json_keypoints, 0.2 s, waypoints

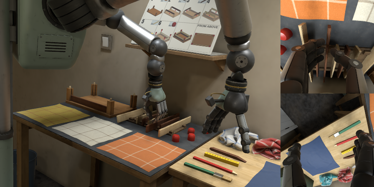R 508 -381 167, 0 0 -100, 0 100 0, 126, tips 0 -75 145, 23 74 147, 0 74 147, -23 74 147. L 541 86 71, 11 6 -99, -43 90 1, 13, tips 0 16 145, 23 -14 147, 0 -14 147, -23 -14 146. Base. Camera -138 -969 480, 48 85 -24, 88 -47 9
{"right": {"points": [508.2, -381.0, 287.4, 507.9, -453.9, 167.3, 507.9, -307.8, 167.5], "thumb": [0.0, -75.3, 145.1], "index": [23.0, 73.6, 146.7], "middle": [0.0, 73.6, 146.7], "ring": [-23.0, 73.6, 146.7]}, "left": {"points": [528.5, 79.3, 189.7, 534.1, 100.9, 70.6, 548.3, 71.4, 70.5], "thumb": [0.0, 16.1, 144.8], "index": [23.0, -14.2, 146.8], "middle": [0.0, -14.3, 146.8], "ring": [-23.0, -14.3, 146.4]}, "base": [0.0, 0.0, 0.000]}

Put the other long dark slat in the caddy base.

{"right": {"points": [508.3, -381.4, 287.1, 508.1, -454.4, 167.0, 508.1, -308.3, 167.2]}, "left": {"points": [529.7, 80.8, 183.5, 535.5, 102.6, 64.5, 549.8, 72.7, 64.3], "thumb": [0.0, 16.4, 144.9], "index": [23.0, -14.3, 146.3], "middle": [0.0, -14.4, 146.3], "ring": [-23.0, -14.2, 146.4]}, "base": [0.0, -0.1, 0.000]}
